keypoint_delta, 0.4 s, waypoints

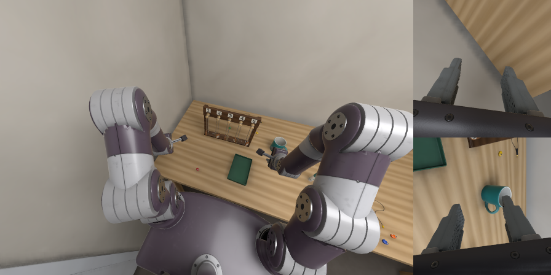R 331 616 355, 19 73 66, 23 -69 69, 54. L -201 617 432, -11 77 63, 13 64 -76, 57. Camera 1635, 0 80 60, 100 0 0

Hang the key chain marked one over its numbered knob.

R504501497506501498506502498 L500500500500500500500500500
